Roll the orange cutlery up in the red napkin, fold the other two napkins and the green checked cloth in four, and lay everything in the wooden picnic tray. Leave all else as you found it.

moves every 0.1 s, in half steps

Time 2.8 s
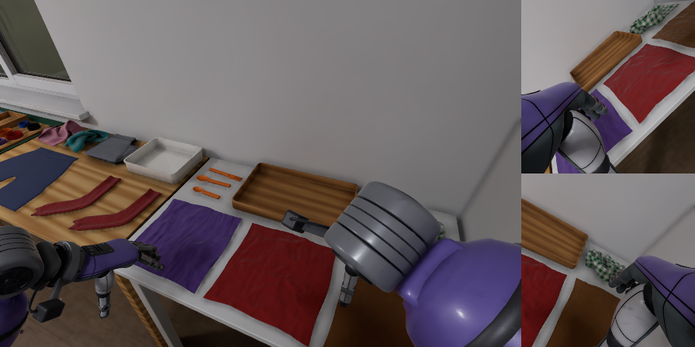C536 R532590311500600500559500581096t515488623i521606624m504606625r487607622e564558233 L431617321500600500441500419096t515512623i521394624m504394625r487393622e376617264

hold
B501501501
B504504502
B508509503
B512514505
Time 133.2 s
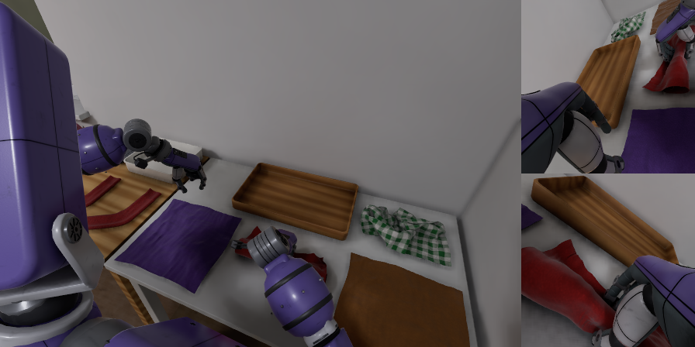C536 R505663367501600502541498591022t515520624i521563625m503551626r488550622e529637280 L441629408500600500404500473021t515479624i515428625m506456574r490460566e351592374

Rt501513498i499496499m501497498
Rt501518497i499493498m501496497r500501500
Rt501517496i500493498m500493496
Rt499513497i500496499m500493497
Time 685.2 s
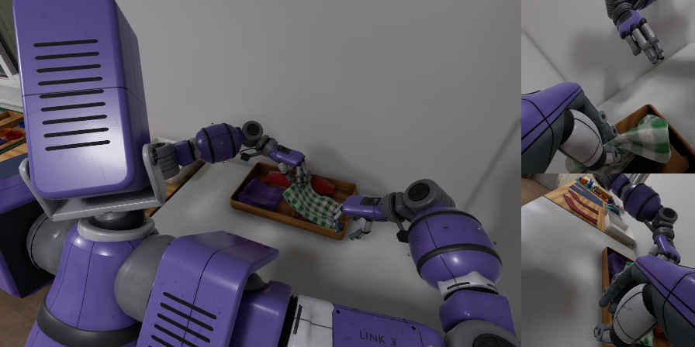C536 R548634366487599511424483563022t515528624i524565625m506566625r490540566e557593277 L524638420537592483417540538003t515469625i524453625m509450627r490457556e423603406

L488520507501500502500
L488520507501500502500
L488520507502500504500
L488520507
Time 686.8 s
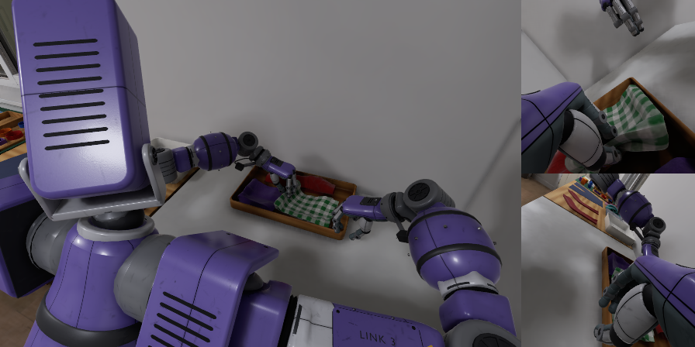C536 R548634366487599511424483563022t515528624i524565625m506566625r490540566e557593277 L517652424529595487414532540003t515469625i524453625m509450627r490457556e421607405

L496510502
L498506501
hold
L500500500
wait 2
L498500501501500502500t502481494i497505498m497507495r500500501
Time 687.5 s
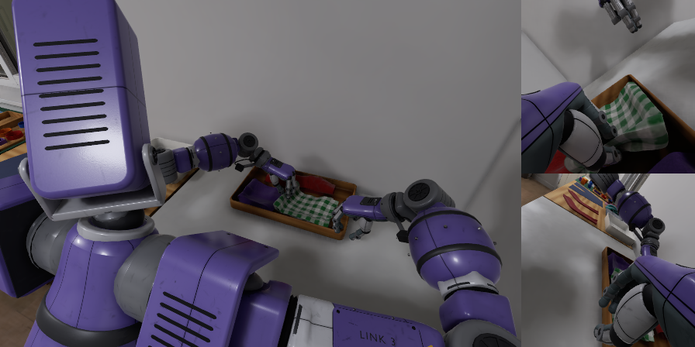C536 R548634366487599511424483563022t515528624i524565625m506566625r490540566e557593277 L516654425528595487414531540003t515469625i524453625m509450627r490457556e421607405

Lt501496498i501490502m499493499r500502504
L496500502502500504500t500513500i501473502m499475500r500502508
L494500502502500504500t500520500i502470501m499473500r500500507
L494500502502500504500t500520500i500475498m499479499r500501506
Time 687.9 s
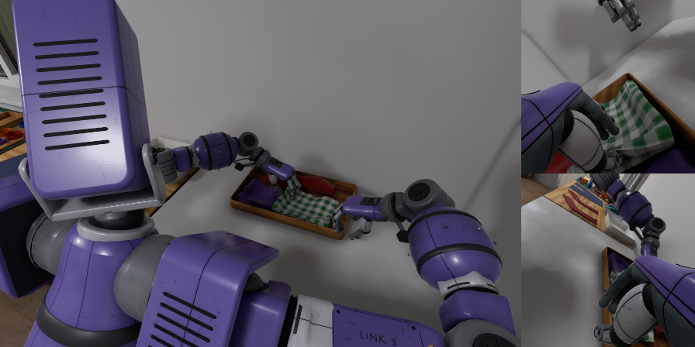C536 R548634366487599511424483563022t515528624i524565625m506566625r490540566e557593277 L516654425526596488413529540034t515479625i525431627m507429627r490459563e421606406

L494500502502500504500t500510499i498487498m499489498
L496500502502500506500
L496500502502500506500
L496500502502500504500m500499500
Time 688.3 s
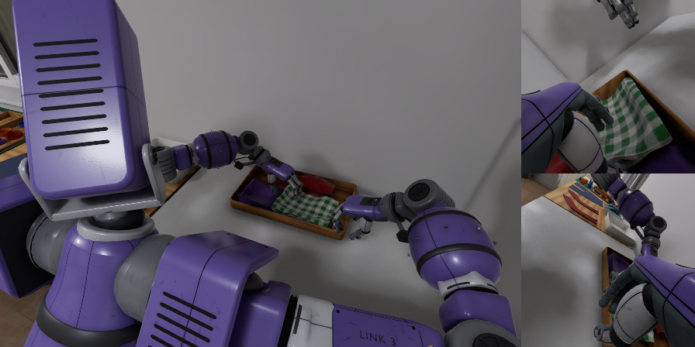C536 R548634366487599511424483563022t515528624i524565625m506566625r490540566e557593277 L514654425523597490412525540055t515488624i523418626m506418625r490460566e421605406

L494500502502500504500
L494500502502500504500
L495500504502500504500
L495500504502500506500
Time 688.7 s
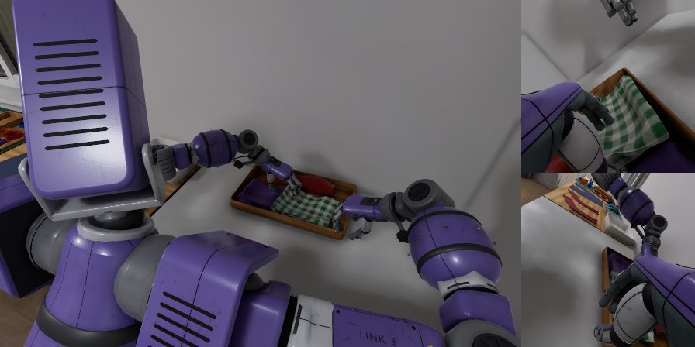C536 R548634366487599511424483563022t515528624i524565625m506566625r490540566e557593277 L513654426520597491411522541056t515489624i523418626m506418625r490460566e421604406

L496498502502500506500
L496498500502500504500
L494500502502500504500
L494500502502500504500
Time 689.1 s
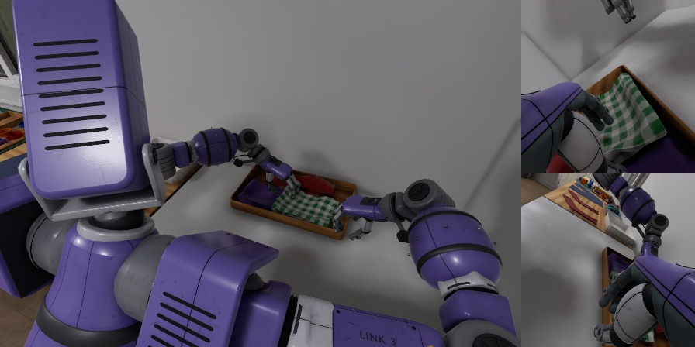C536 R548634366487599511424483563022t515528624i524565625m506566625r490540566e557593277 L512654427517598492411519541056t515489624i523418626m506418625r490460566e421603407

L496500502502500504500
L496500502502500506500
L496500502
L496500502502500504500
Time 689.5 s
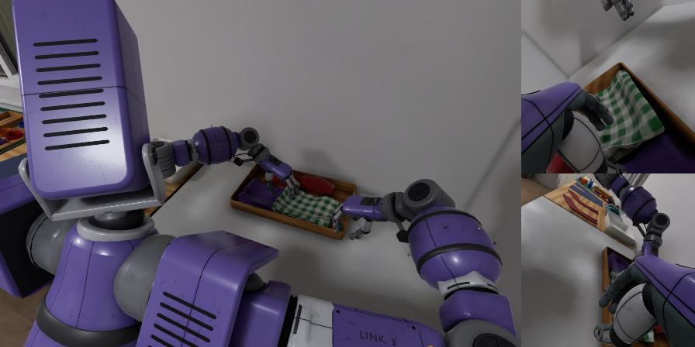C536 R548634366487599511424483563022t515528624i524565625m506566625r490540566e557593277 L511654427514599493410515541056t515489624i523418626m506418625r490460566e421602407

L496500502
hold
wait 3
L498500501
L494498502501500502500
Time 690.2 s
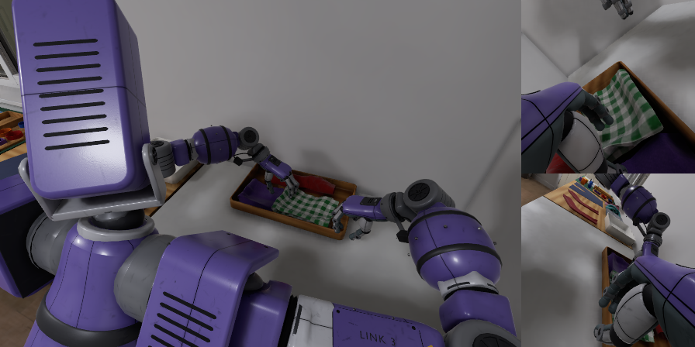C536 R548634366487599511424483563022t515528624i524565625m506566625r490540566e557593277 L510654427513599494410514541056t515489624i523418626m506418625r490460566e421602407

L493496503
L493494503501500502500
L491494504501500502500
L490494506502500504500
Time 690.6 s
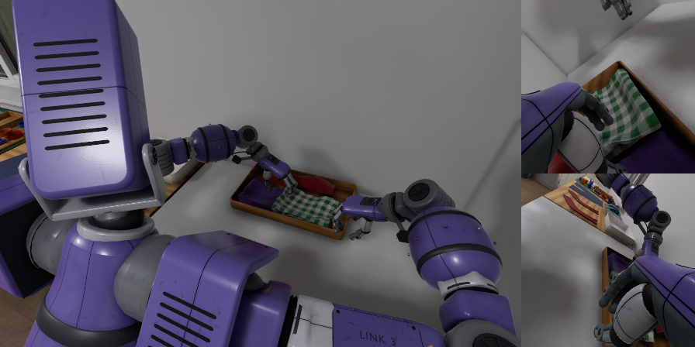C536 R548634366487599511424483563022t515528624i524565625m506566625r490540566e557593277 L509652428511599495410513541056t515489624i523418626m506418625r490460566e419601408

L490492506
L491488504501500502500e490484506
L490482502501498502500
L490476502501498502500
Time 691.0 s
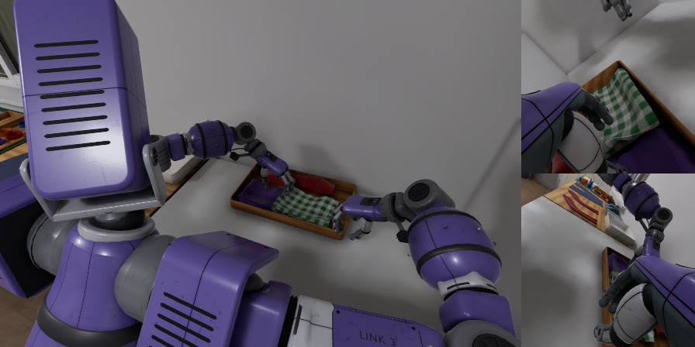C536 R548634366487599511424483563022t515528624i524565625m506566625r490540566e557593277 L507650429510599495409511541056t515489624i523418626m506418625r490460566e417598409

L493472503501498502500
L494472502
L492470501501498502500
L487470501501496502500
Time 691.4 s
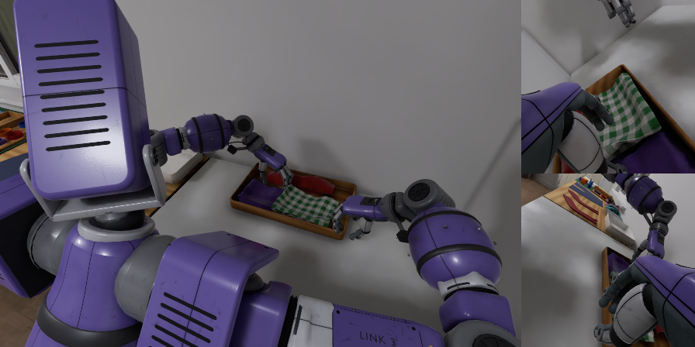C536 R548634366487599511424483563022t515528624i524565625m506566625r490540566e557593277 L505644430508600496409509540056t515489624i523418626m506418625r490460566e415594410

L483472501500494500500
L476470499499490498500
L466470497499486498500
L456470493499484498500
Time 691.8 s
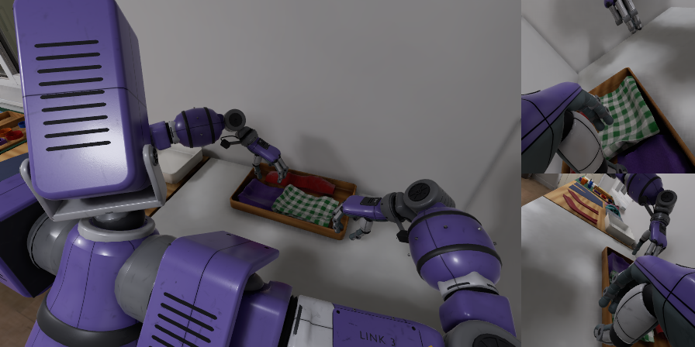C536 R548634366487599511424483563022t515528624i524565625m506566625r490540566e557593277 L500637429509600497406510533056t515489624i523418626m506418625r490460566e406591412

L450470490499482498500e425472508
L447472492499478498500
L445472493497478499500
L445472493499480498500
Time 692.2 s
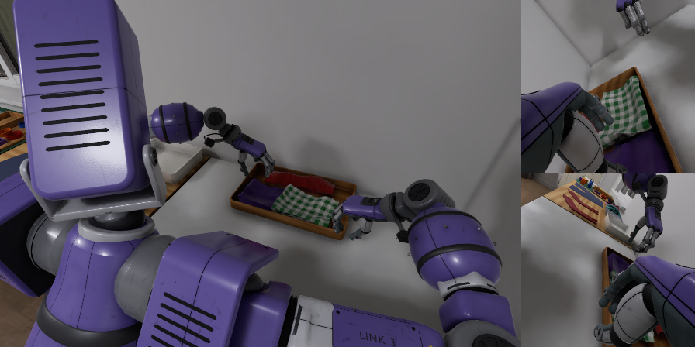C536 R548634366487599511424483563022t515528624i524565625m506566625r490540566e557593277 L488631428511599498402511518056t515489624i523418626m506418625r490460566e390586413

L444470491499478498500
L446470490499478498500
L449472491499480498500
L456478494499484498500e448478485
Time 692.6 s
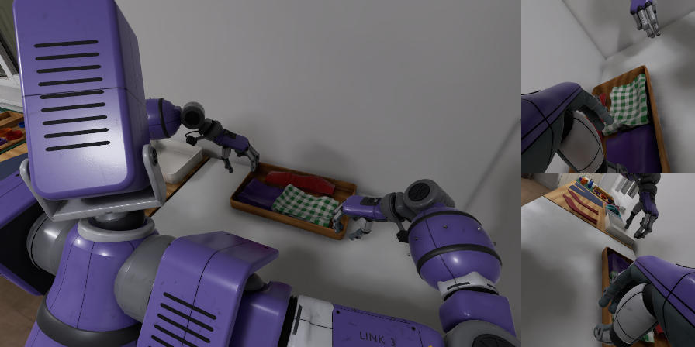C536 R548634366487599511424483563022t515528624i524565625m506566625r490540566e557593277 L477625426513599500401513502056t515489624i523418626m506418625r490460566e375581411

L464482496499486498500
L477488497499492498500
L486494497500494500500
L493496499
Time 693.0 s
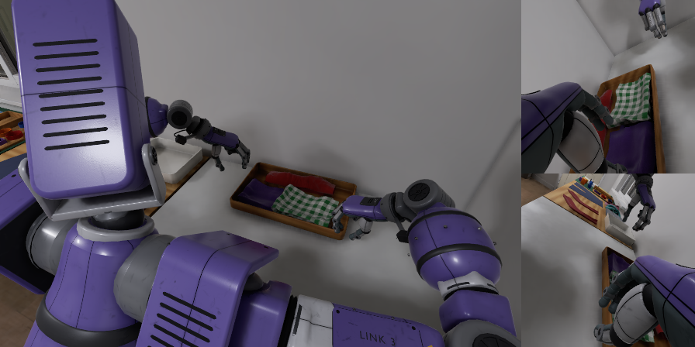C536 R548634366487599511424483563022t515528624i524565625m506566625r490540566e557593277 L471622425514599501401514494056t515489624i523418626m506418625r490460566e368578409

hold
hold
hold
Rt500494500i500506500m500506500 L500500500t500505500i500495500m500494500
R500498500t500488500i500512500m500512500 L497498499t500511500i500489500m500489500
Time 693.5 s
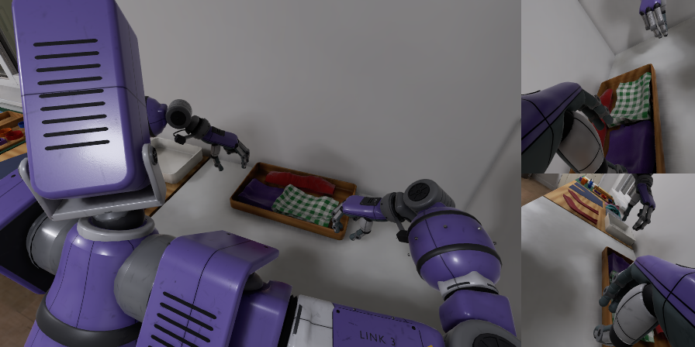C536 R548634366487599511424483563029t515525624i524569626m507569625r490540566e557593277 L471622425514599501401514494062t515491624i523415626m506415625r490460566e368578408

R500496500t500484500i500516500m500516500 L492498497t500516500i500485500m500484500
R500494500t500483500i500517500m500517500 L487496495t500517499i500483499m500483500
R499492503t500482500i500517500m500517500 L484496492t501513499i500487499m500487500
R499490503t500482500i500516500m500517500 L481494491
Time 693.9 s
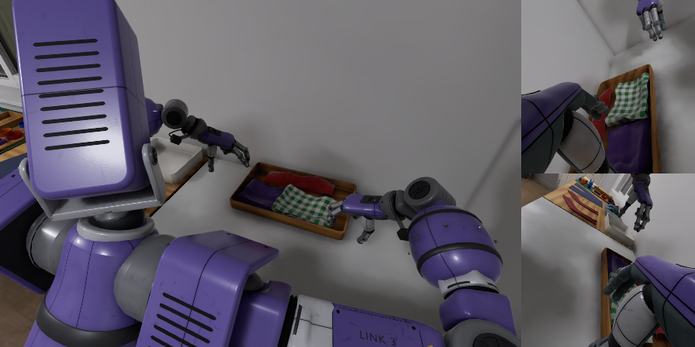C536 R548633366487599511424483563067t515507624i524588626m507588625r490540566e557593277 L468621424514599501401514494096t515510624i523396625m506397625r490460566e365578408

R501490502t500482499i499513500m500517500 L478494490m500497500
R500490500t500487499i499509500m500513500 L478494490
R498490501i500507499 L480494489
R498490501 L478494490
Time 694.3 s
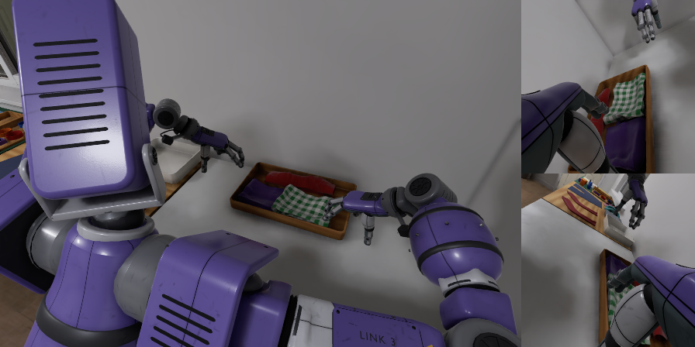C536 R547630366487599511424483563096t515488623i523604625m507606626r490540566e558592277 L463619421514599501401514494096t516512623i523395625m506394625r490460566e361578406

R501490502t500499500 L478494490
R501488502500502500500 L478494490
R501490502 L478494490
R498490501 L478494490
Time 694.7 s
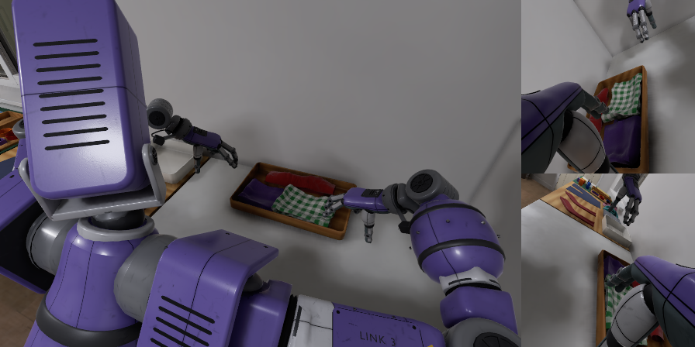C536 R548628366487599511425483564096t515487623i524605624m507607625r490540566e558592278 L458618419514599501401514494096t516512623i523395625m506394625r490460566e356578403

R499490503 L478494490
R499490503 L481494491
R500492500501500502500 L484494492
R500494500 L486496493
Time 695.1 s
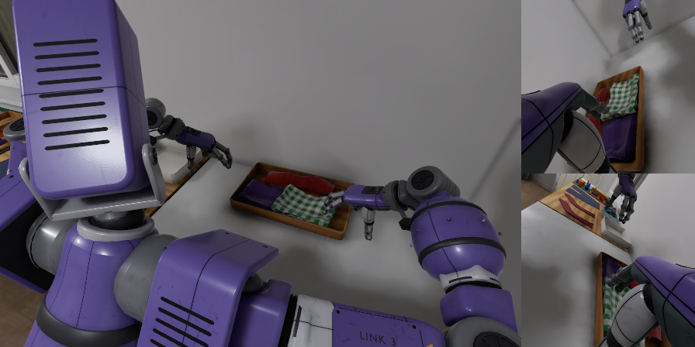C536 R547626367487598511425482564096t515488623i524605624m507607625r490540566e558592278 L454617417514599501401514494096t516512623i523396625m506394625r490460566e352578401

R500496500 L490498496
L495498498
R501498502
L500500500
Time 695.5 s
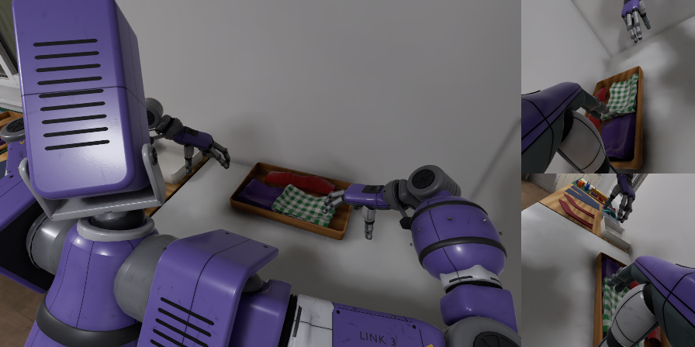C536 R547625367487598511425482564096t515488623i524605624m507607625r490540566e558592278 L453616417514599501401514494096t516512623i523396625m506394625r490460566e351579400

R500500500
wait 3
B496500500
B485500500
B469500500
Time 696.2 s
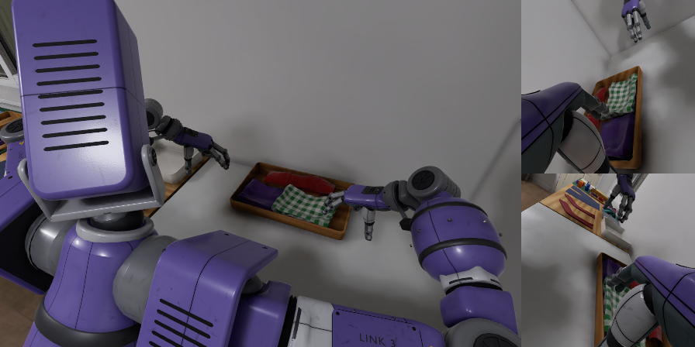C536 R547626365486598511425483564096t515488623i524605624m507607625r490540566e557592276 L453617415514599501401514494096t516512623i523395625m506394625r490460566e350579398

B455500500
B447500500
B445500500
B449500500
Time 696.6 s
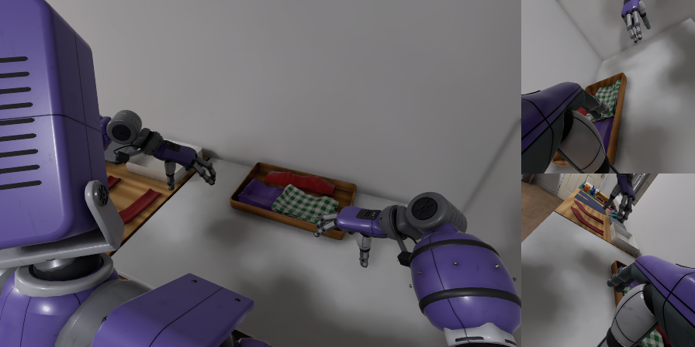C536 R538625345487598511425482564096t515488623i524605624m507607625r490540566e548592257 L443616395514599501401514494096t516512623i523396625m506394625r490460566e341579379

B459499500
B472499501
hold
hold
